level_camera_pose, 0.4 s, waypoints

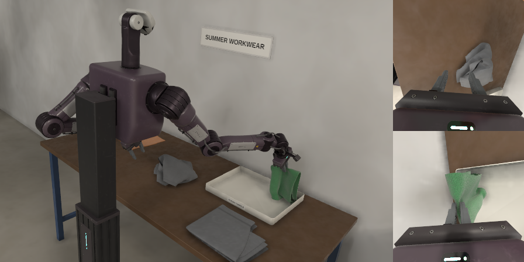R 512 768 1530, 36 85 39, -57 53 -63, 8. L -249 788 1627, 30 90 31, 62 -43 65, 50. Base. Camera 1757, 3 36 93, 100 -8 0
R628692632536585539443553437008 L438697657530590531562457565050 B500500500

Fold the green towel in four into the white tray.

R622701625535586538442552437004
